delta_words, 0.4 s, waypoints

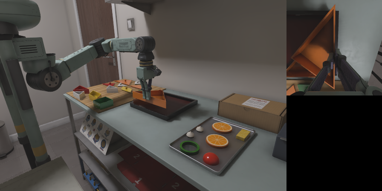R 7 276 781, 0 100 0, -73 0 -68, 3. Base. Camera 369, -2 33 94, 100 6 0

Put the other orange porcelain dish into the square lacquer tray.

R down 18 tipaway 0 close 3 B500500500
